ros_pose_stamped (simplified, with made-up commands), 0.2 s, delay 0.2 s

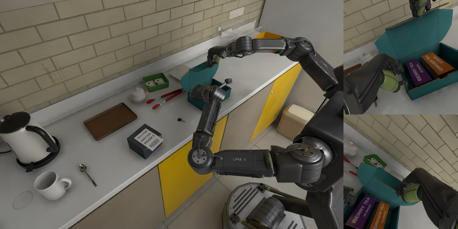R 627 4 228, 30 1 -95, 95 0 30, 0, tips 15 41 124, 21 49 125, 5 46 123, -12 47 122, -28 49 109. L 576 105 91, 23 -34 -91, -97 -1 -25, 23, tips 16 -29 125, 21 -66 125, 4 -67 125, -13 -67 122, -28 -69 109. Base. Camera 44 732 747, 57 -44 -69, -64 -77 -3
right_pose: {position: {x: 0.6268, y: 0.0038, z: 0.2279}, orientation: {x: 0.699, y: 0.699, z: 0.112, w: 0.104}}
right_gripper: {position: 0.0000}
right_thumb: {thumb_x: 0.0145, thumb_y: 0.0407, thumb_z: 0.1241}
right_index: {index_x: 0.0209, index_y: 0.0490, index_z: 0.1252}
right_middle: {middle_x: 0.0046, middle_y: 0.0462, middle_z: 0.1230}
right_ring: {ring_x: -0.0123, ring_y: 0.0471, ring_z: 0.1218}
right_little: {little_x: -0.0279, little_y: 0.0489, little_z: 0.1093}
left_pose: {position: {x: 0.5755, y: 0.1046, z: 0.0906}, orientation: {x: 0.678, y: -0.704, z: 0.209, w: 0.035}}
left_gripper: {position: 0.0229}
left_thumb: {thumb_x: 0.0155, thumb_y: -0.0286, thumb_z: 0.1245}
left_index: {index_x: 0.0212, index_y: -0.0663, index_z: 0.1251}
left_middle: {middle_x: 0.0039, middle_y: -0.0667, middle_z: 0.1251}
left_ring: {ring_x: -0.0126, ring_y: -0.0673, ring_z: 0.1218}
left_little: {little_x: -0.0275, little_y: -0.0693, little_z: 0.1092}
base: {forward: 0.0000, left: 0.0000, turn_left: 0.000}

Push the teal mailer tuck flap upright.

right_pose: {position: {x: 0.6317, y: 0.0037, z: 0.1856}, orientation: {x: 0.699, y: 0.699, z: 0.110, w: 0.102}}
right_thumb: {thumb_x: 0.0164, thumb_y: 0.0500, thumb_z: 0.1211}
right_index: {index_x: 0.0206, index_y: 0.0450, index_z: 0.1235}
right_middle: {middle_x: 0.0045, middle_y: 0.0476, middle_z: 0.1238}
right_ring: {ring_x: -0.0123, ring_y: 0.0511, ring_z: 0.1218}
right_little: {little_x: -0.0279, little_y: 0.0529, little_z: 0.1093}
left_pose: {position: {x: 0.5760, y: 0.1045, z: 0.0823}, orientation: {x: 0.679, y: -0.704, z: 0.205, w: 0.035}}
left_gripper: {position: 0.0315}
left_thumb: {thumb_x: 0.0125, thumb_y: -0.0196, thumb_z: 0.1256}
left_index: {index_x: 0.0215, index_y: -0.0661, index_z: 0.1253}
left_middle: {middle_x: 0.0038, middle_y: -0.0668, middle_z: 0.1251}
left_ring: {ring_x: -0.0126, ring_y: -0.0672, ring_z: 0.1218}
left_little: {little_x: -0.0275, little_y: -0.0692, little_z: 0.1092}
